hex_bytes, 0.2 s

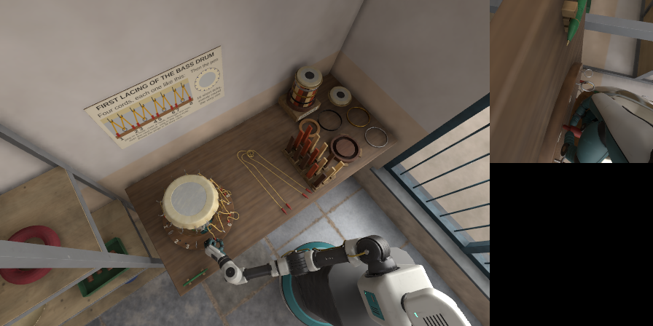R -113 1369 143, 4 48 88, -100 -5 7, 3, tips 18 33 107, 19 57 107, 7 45 64, -10 43 57, -22 42 52. Base. Camera 1405, 3 92 38, 100 -3 0

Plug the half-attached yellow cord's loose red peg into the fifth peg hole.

800800800800800800FFF8008008007FD80D8068008008008017F2800800800800800800800
